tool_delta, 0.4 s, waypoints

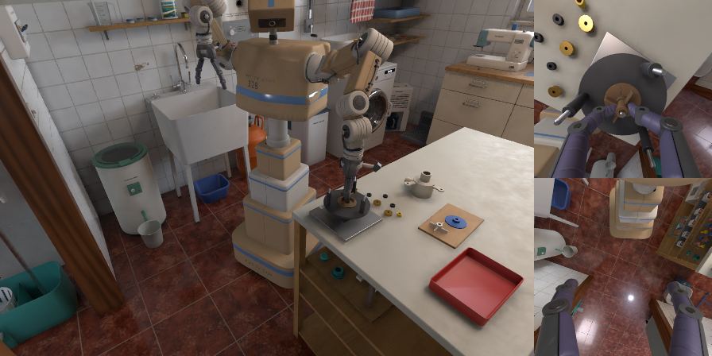R -240 317 1192, 0 100 0, 80 0 -60, 126, tips 0 -74 146, 0 74 147. L 243 599 796, 0 100 0, -40 0 -92, 9, tips 0 13 144, 0 -13 146. Base. Camera 702, -3 55 84, 100 5 0

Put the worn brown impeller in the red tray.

R501500500500500500500 L500500492499500499491t500459468i500554447 B500500500
